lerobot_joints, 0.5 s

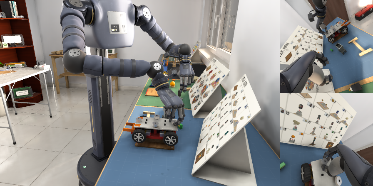R joints 50 27 -74 86 21 -69 71, 595 -105 854, 0 1 -100, 99 -11 -1, 16, tips 14 32 124, 24 65 125, 6 62 124, -10 42 56, -22 42 51. L joints 17 46 -35 116 51 -62 -6, 449 168 896, 0 0 -100, -67 74 0, 37, tips 14 -20 125, 23 -73 125, 7 -73 125, -10 -40 66, -21 -39 59. Torso joints 780. Base. Camera 996 -686 1216, -68 66 -33, 70 72 0
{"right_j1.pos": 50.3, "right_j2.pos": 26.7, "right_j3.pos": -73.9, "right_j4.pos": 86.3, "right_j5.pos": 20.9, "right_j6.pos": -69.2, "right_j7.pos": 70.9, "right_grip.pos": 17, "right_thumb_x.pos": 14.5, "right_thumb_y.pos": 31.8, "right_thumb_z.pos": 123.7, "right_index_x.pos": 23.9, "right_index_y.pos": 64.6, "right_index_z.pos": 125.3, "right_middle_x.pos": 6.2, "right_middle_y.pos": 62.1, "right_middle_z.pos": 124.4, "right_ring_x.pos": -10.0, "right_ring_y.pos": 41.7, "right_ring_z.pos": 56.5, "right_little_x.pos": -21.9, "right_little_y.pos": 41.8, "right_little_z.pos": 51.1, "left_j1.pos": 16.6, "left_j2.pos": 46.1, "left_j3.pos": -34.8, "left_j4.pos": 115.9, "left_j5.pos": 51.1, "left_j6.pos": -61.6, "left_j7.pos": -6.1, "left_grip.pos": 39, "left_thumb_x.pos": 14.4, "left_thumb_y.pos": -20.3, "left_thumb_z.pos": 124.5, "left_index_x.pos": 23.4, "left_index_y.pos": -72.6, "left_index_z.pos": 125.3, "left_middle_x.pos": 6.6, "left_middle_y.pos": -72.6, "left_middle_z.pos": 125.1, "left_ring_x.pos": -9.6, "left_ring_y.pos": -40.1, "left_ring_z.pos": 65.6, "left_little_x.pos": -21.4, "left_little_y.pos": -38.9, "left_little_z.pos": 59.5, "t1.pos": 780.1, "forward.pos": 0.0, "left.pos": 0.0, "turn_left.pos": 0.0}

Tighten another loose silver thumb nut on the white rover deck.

{"right_j1.pos": 49.8, "right_j2.pos": 5.7, "right_j3.pos": -63.9, "right_j4.pos": 63.5, "right_j5.pos": 11.4, "right_j6.pos": -102.0, "right_j7.pos": 109.8, "right_grip.pos": 1, "right_thumb_x.pos": 19.3, "right_thumb_y.pos": 47.4, "right_thumb_z.pos": 118.9, "right_index_x.pos": 22.8, "right_index_y.pos": 57.4, "right_index_z.pos": 123.3, "right_middle_x.pos": 6.2, "right_middle_y.pos": 57.6, "right_middle_z.pos": 122.9, "right_ring_x.pos": -10.6, "right_ring_y.pos": 42.2, "right_ring_z.pos": 56.0, "right_little_x.pos": -21.6, "right_little_y.pos": 42.2, "right_little_z.pos": 50.7, "left_j1.pos": 16.7, "left_j2.pos": 46.1, "left_j3.pos": -34.8, "left_j4.pos": 115.7, "left_j5.pos": 51.3, "left_j6.pos": -61.5, "left_j7.pos": -6.3, "left_grip.pos": 39, "left_thumb_x.pos": 14.5, "left_thumb_y.pos": -20.3, "left_thumb_z.pos": 124.5, "left_index_x.pos": 23.4, "left_index_y.pos": -72.5, "left_index_z.pos": 125.3, "left_middle_x.pos": 6.6, "left_middle_y.pos": -72.7, "left_middle_z.pos": 125.1, "left_ring_x.pos": -9.6, "left_ring_y.pos": -40.2, "left_ring_z.pos": 65.7, "left_little_x.pos": -21.2, "left_little_y.pos": -38.9, "left_little_z.pos": 59.5, "t1.pos": 780.2, "forward.pos": 0.0, "left.pos": 0.0, "turn_left.pos": 0.0}
